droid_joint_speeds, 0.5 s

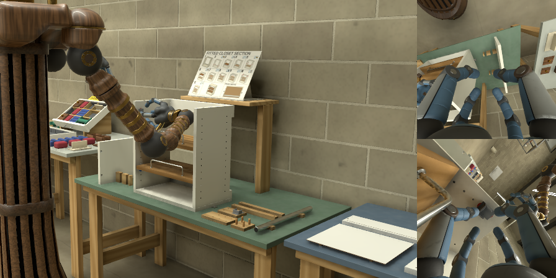R joints 2 36 -46 80 108 -63 -74, 592 326 440, -29 96 -1, -1 0 100, 55, tips 0 -37 179, 38 0 179, 0 37 179, -37 0 179. L joints 106 86 -69 131 95 -98 -20, 423 552 559, 20 0 -98, -69 71 -14, 50, tips 0 35 178, 35 0 179, 0 -35 178, -35 0 178. Torso joints 463. Base. Camera -458 -1981 726, 52 84 -16, 85 -52 2

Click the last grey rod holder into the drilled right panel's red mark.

[0.63, -0.11, -0.43, 0.91, -0.86, -0.23, 0.87, 0.72, 0.000, 0.000, 0.000, 0.000, 0.000, 0.000, 0.000, 0.000, 0.000, 0.000, 0.000, 0.000, 0.00, 0.00, 0.00, -0.01, 0.00, 0.00, 0.00, 0.74, 0.000, 0.000, 0.000, 0.000, 0.000, 0.000, 0.000, 0.000, 0.000, 0.000, 0.000, 0.000, 0.000, 0.000, 0.000, 0.000]
